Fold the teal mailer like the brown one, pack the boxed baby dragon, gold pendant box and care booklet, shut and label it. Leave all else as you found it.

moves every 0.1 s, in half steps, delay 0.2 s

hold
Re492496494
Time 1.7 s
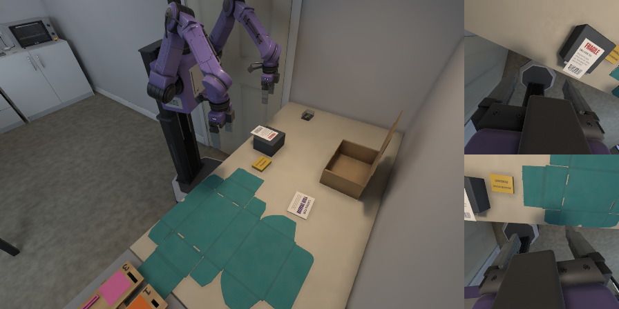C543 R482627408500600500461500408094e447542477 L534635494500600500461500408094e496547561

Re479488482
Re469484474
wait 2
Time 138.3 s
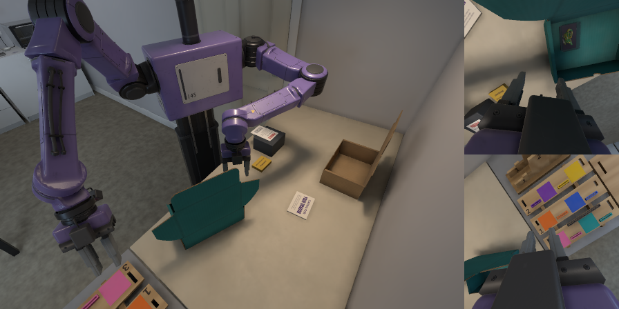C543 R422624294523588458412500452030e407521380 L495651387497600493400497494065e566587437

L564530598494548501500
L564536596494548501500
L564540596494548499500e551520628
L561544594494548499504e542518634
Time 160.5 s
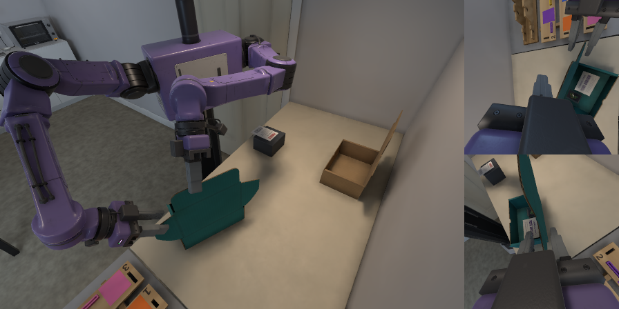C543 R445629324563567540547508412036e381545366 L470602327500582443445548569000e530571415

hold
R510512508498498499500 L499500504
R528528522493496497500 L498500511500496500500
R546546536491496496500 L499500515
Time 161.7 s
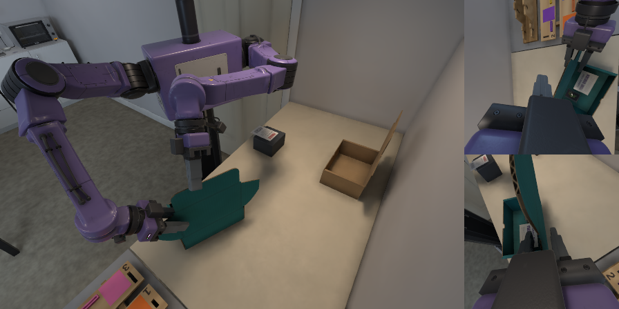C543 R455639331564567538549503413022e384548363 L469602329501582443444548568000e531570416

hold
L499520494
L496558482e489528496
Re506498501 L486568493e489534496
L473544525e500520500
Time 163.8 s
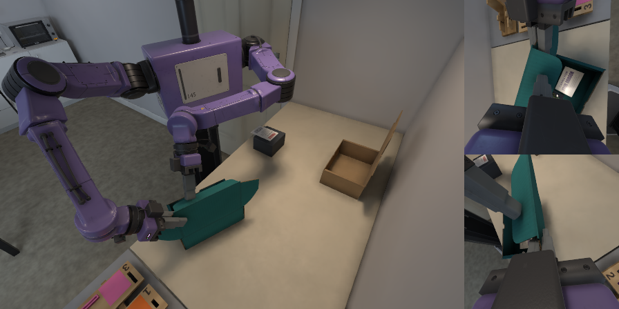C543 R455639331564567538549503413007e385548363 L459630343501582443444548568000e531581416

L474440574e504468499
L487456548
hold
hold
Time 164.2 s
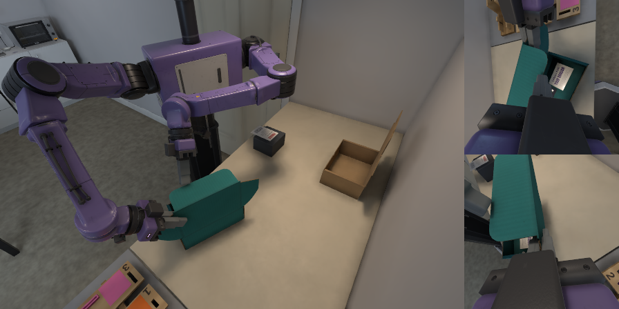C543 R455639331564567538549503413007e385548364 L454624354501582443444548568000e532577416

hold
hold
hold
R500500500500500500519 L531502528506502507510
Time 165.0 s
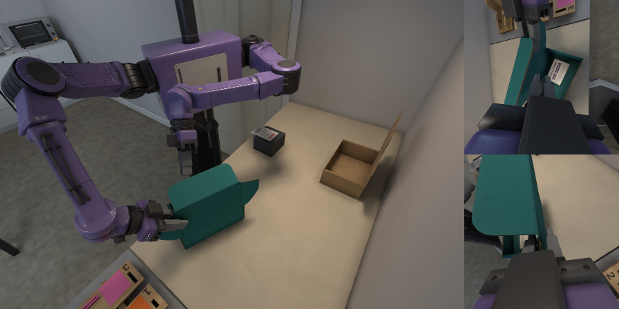C543 R454640331564567538549503413026e385548363 L459621361497584446443543570006e543577420

L604506582519510518505e623526592
L605506578519510518500e618528606
L608508567519510520508e608532618
L614510537520510522500e589534615
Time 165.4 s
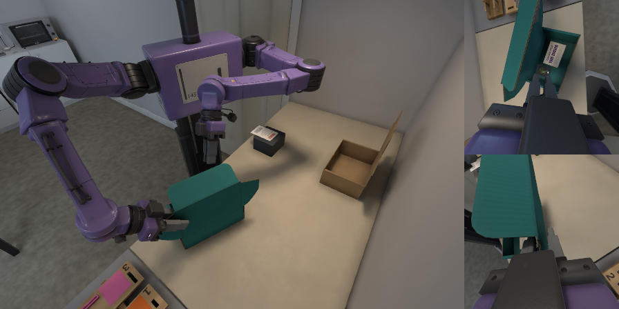C543 R455639331564567538549503413026e385548363 L476622374485588454443531577012e564581434

R498498500499500502503 L615512501522510522508e567532599
R483500490493498512500 L609516464520510522500e539532569
R463498476487498522504 L600518435519510520508e517526535
R447498467482498529500 L587524418517510521500e497524503
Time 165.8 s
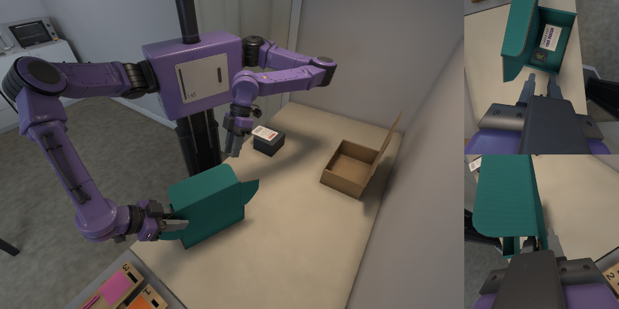C543 R455639331563567538549503413029e385547364 L494624380472590465445515582028e576586450

R442496462479498534504 L574532415517508519500e486522483
R440494465478496536500 L538558427511506514500e475534471
R445492466479496534500 L504580446e470542468
R459494475485498524500 L486570468e474538475
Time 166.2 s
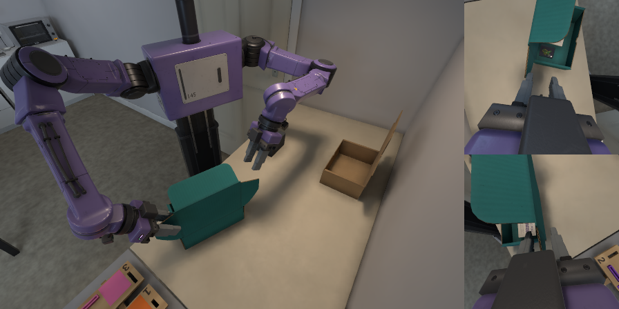C543 R447639326552580531550502413037e389540366 L508628367460589476449500586036e575590449

R476496485 L486542485e485522487
hold
R498498499499500502500
hold
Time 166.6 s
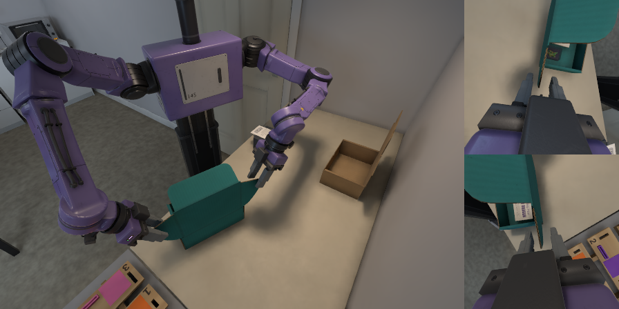C543 R441638322541588525550502414037e391537368 L507637361458588478450497586036e571595446

hold
R496500501500502500484 L497500497500502500484
R491500504498504499464 L494500493498504499464
hold
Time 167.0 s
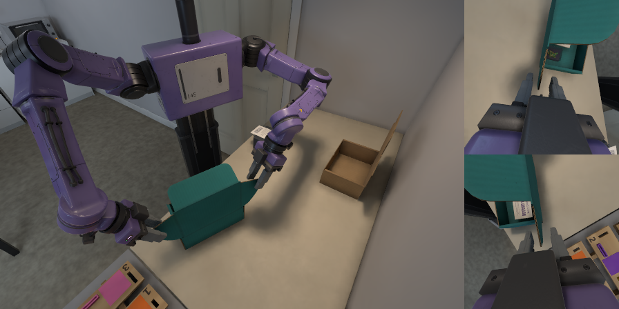C543 R440638322540588525550502414036e392536368 L507638361459588478450498586035e571595446

hold
hold
R499500502500502500500 L498500500500498500500
R497500507500516500500 L495500505500484500500
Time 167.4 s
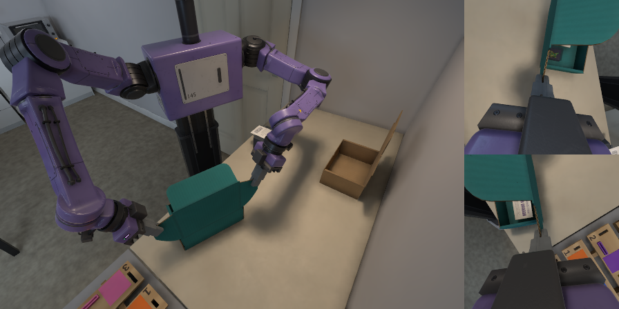C543 R439638323541588523549500413002e390535369 L506638360459588477451499587002e571595446

R495500512498530499500 L492500510498470499500
R493500514497542497500 L489500513496458499500
R495502515497548497500 L489500513494454499500e512498518
R499502513497548495500 L488500509494452499500e510500514
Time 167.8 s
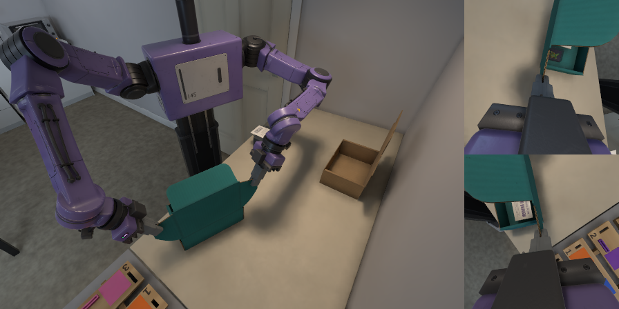C543 R439638324543588519540500409002e388533371 L506638361462588473443500582002e572594447

R502502510497550495500 L491500504494452501500e503500505
R506502507496550493500 L491502498492450502500e500498500
R508502506498550492500 L491502496492450502500e497500495
R509502504498548490500 L490502492492450502500e494502491
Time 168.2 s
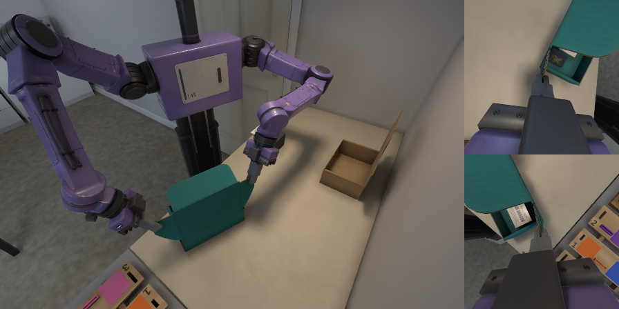C543 R438638326548588504514497401002e385529376 L504638363471587461423503564002e573594449

R513502503498548490500 L491502490492452502500
R516502500498548490500 L491502488490452502500
R518504500497548488500 L490502486490452502500
R520502499497548488500 L490502484490452502500e477508471
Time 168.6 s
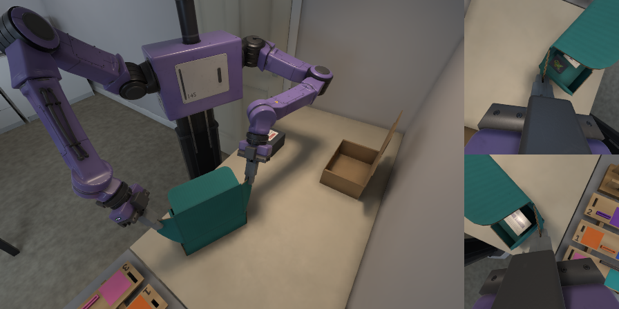C543 R440639326550586488487494401002e383527378 L503638362483585451409505540002e572594447

R520502499497548488500 L490502482491452504500e472514470
R520502499497548488500 L490502482489452505500
R522504499497548488500 L489504480489452505500
R523504501497548486500 L489504480488452503500
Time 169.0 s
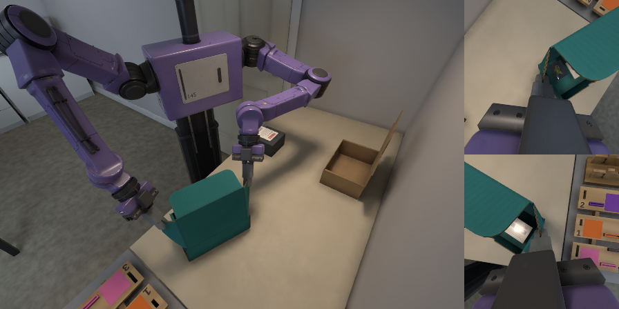C543 R443639326548583473460493409002e381527379 L501639359498583444401506514002e568595441

R523504501497548488500 L489504480489452505500
R523504501497548488500 L487502480491452504500e456510461
R523502501497546488500 L487502480491452504500e452514462
R523502501497546488500e482540476 L486502483491452504500e448516463
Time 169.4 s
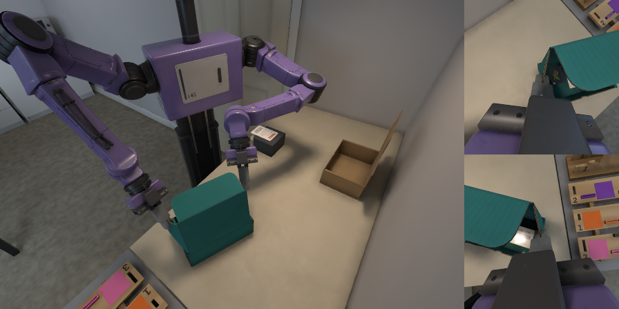C543 R446640326543580458436495424002e378531377 L500639356513580441401505486002e561596435

R521502503497546488500e490540474 L484502483489452505500
R520502506499548488500 L482502486489452505500
R516506508497546488500 L481504490488456503500
R506514515486532485500 L482512502479470497500
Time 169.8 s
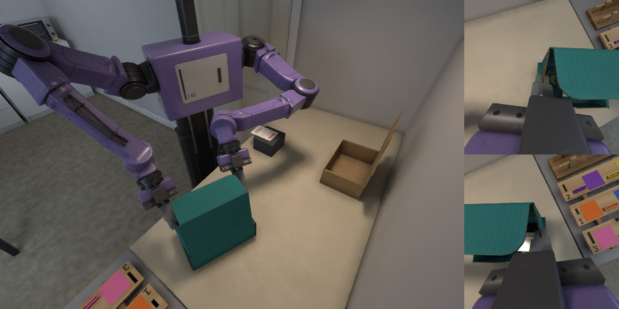C543 R450640326536577448420497441002e377535374 L498640353526577442407502462002e555598430

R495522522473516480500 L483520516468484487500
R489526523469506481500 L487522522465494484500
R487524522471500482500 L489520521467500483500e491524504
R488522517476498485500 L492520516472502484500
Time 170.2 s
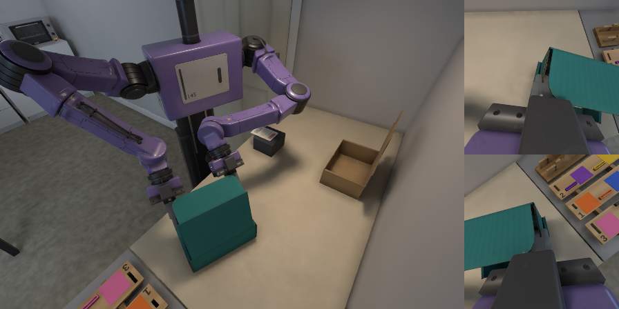C543 R451642329532568434409501458002e375546369 L495642353539569439417498445002e547600426

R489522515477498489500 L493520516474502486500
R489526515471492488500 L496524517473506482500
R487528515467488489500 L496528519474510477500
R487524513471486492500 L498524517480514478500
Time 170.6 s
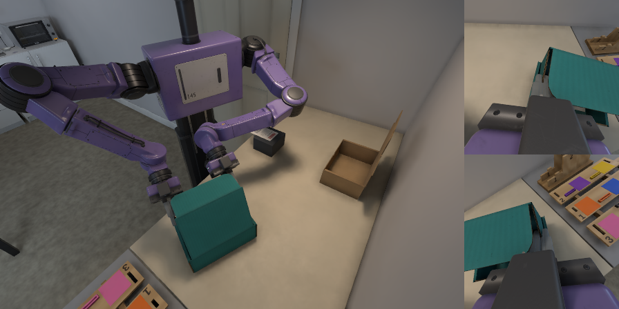C543 R449646331537555425410503457006e373554366 L493645356544554428416497446002e546604427

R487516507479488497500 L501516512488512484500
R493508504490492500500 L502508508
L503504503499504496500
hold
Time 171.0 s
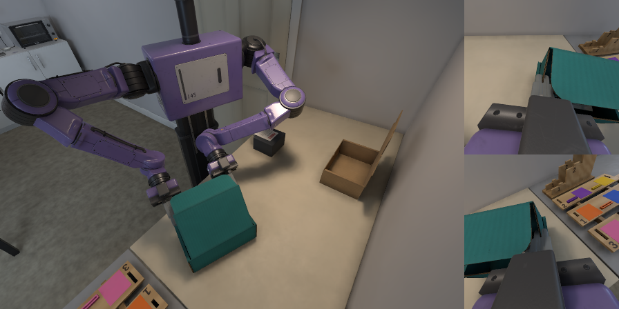C543 R447649333545541421413499450002e372560364 L493649359544541420412501452002e546604427

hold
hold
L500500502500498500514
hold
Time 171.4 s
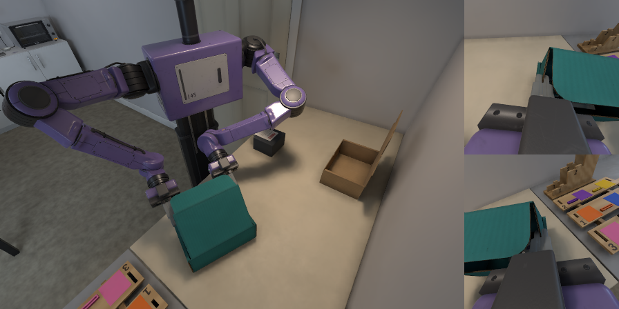C543 R447649333546541421414498449002e372560364 L493649359543541419411502454002e546603427

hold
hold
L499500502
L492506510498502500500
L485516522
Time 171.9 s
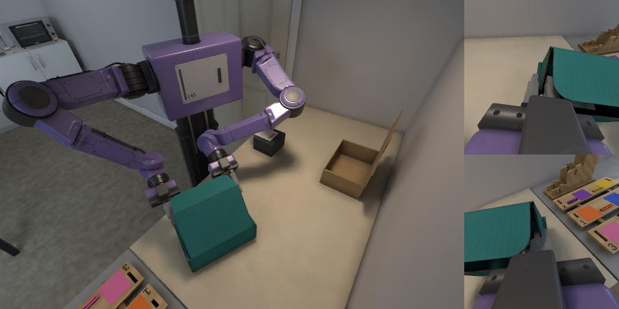C543 R447649333545541421414498449002e372560364 L493649359544541420412502453016e546604427

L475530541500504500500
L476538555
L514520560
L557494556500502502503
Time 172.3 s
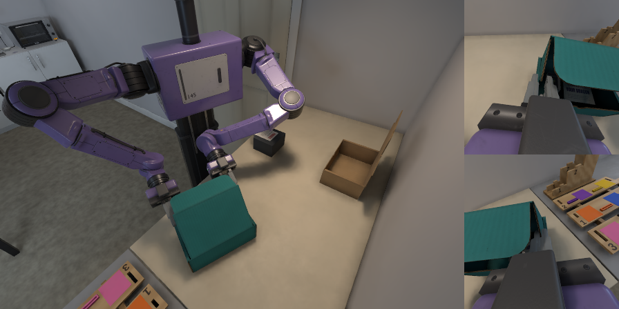C543 R447649333545541421414498449002e372560364 L491652363542541419411502454016e546606428

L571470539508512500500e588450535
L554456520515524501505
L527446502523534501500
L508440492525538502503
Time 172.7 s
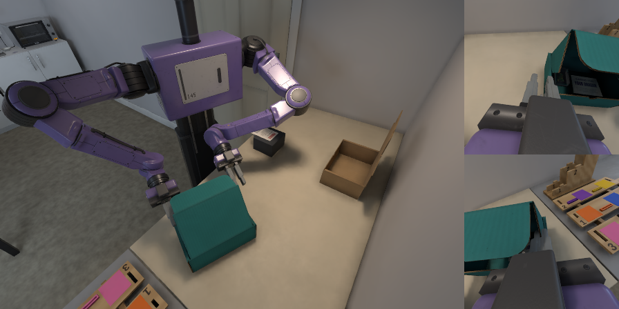C543 R447649333545541421414498450002e372560364 L498651372537544418409503460024e556602433

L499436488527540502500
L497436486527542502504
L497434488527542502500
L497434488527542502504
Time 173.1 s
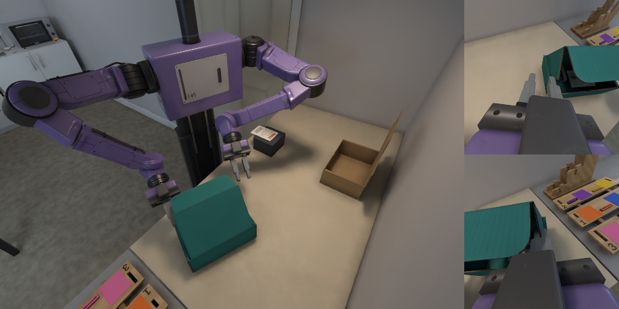C543 R447649333545541421414498449002e372560364 L499641370519556419402506481031e566584436

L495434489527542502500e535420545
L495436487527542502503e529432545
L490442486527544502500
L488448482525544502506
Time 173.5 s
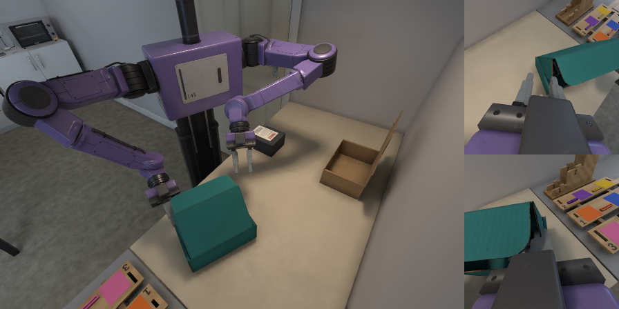C543 R447649333545541421414498449002e372560364 L499631368500568427400507506038e572570443

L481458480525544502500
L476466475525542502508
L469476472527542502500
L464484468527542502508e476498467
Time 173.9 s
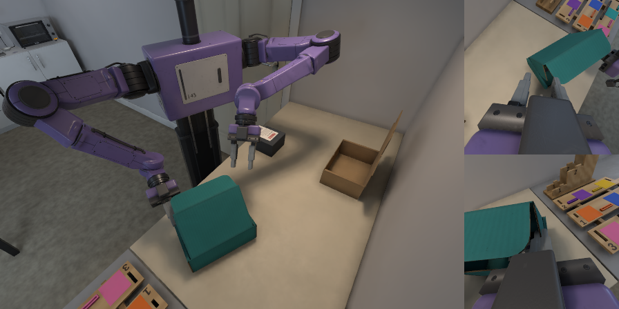C543 R447649333545541421414498450002e372560364 L497623365484578439405503530052e572562446

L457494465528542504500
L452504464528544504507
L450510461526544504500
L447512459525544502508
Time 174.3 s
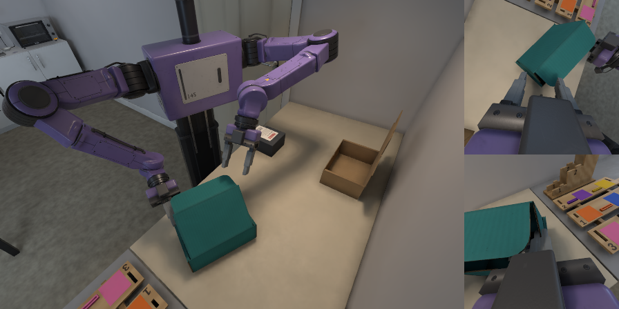C543 R447649333545541421414498450002e372560364 L490622360470586458414496551067e568563439

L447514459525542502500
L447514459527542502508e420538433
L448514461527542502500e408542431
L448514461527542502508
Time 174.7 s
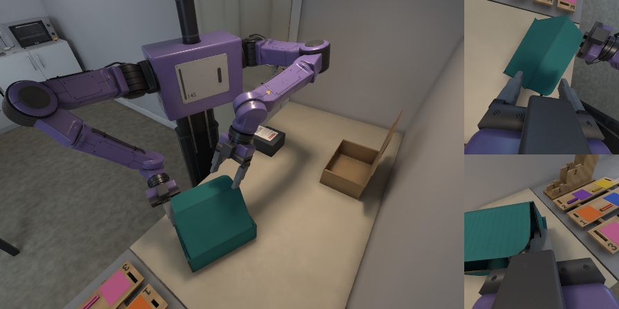C543 R447649333545541421414498450002e372560364 L482624353462590479429486569083e557568428

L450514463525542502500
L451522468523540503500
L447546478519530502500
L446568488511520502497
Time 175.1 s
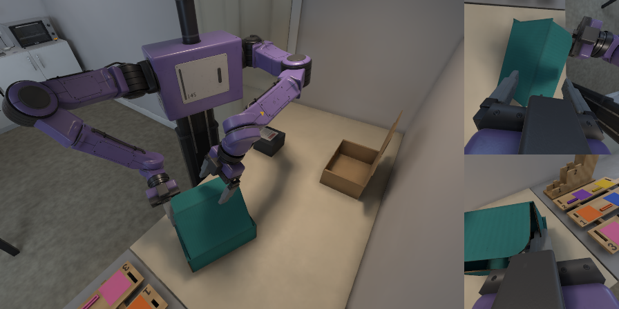C543 R447649333545541421414498450002e372560364 L474627347458591503447473581091e538574418

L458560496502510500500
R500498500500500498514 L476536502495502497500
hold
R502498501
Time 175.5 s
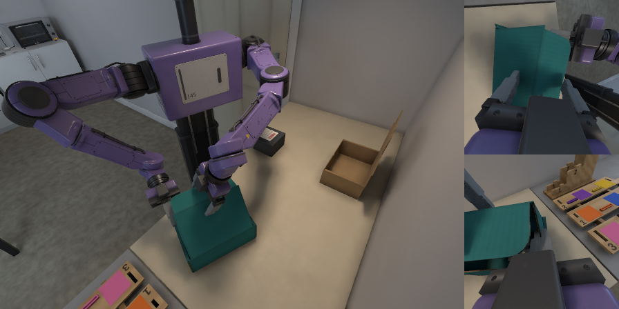C543 R447650333545541421414498450010e372560364 L466635345459591511455470584088e526579415

L500502502498500499500
R500502502
R494508510
R489516521e492518500
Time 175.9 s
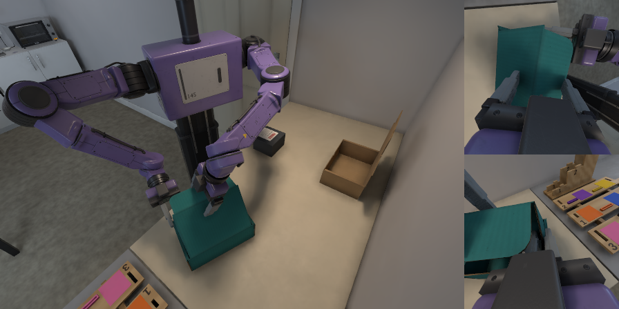C543 R447649333546541421414499450016e372561364 L466636346460591509454472584088e527578415

R477530540e489528498
R464538550e484536502
R437524521e462506521
R418502484
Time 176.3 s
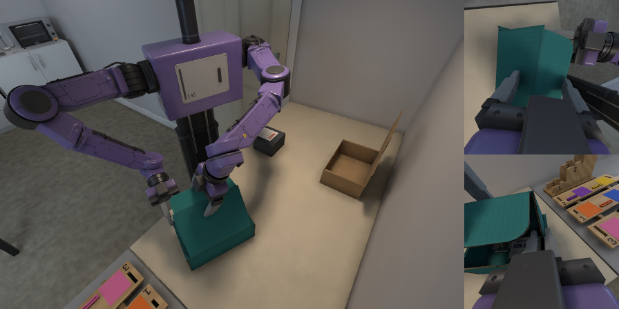C543 R444653338546541421414499449016e371564364 L466636346460591509454472585088e527578415

R429490470
hold
hold
R497498497
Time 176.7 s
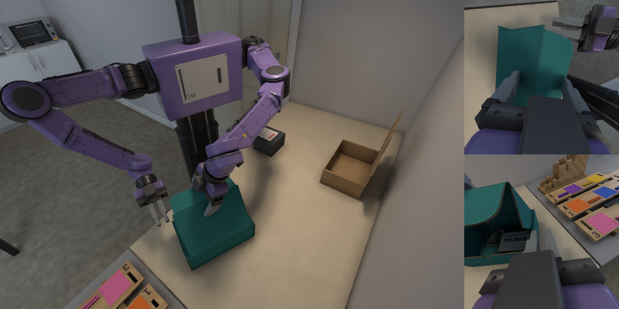C543 R433653336546541421414499449016e365560369 L466636346460591509454472585088e527579415

hold
hold
hold
R500500500 L495510505488500493493
L490518511476500487490e537492510
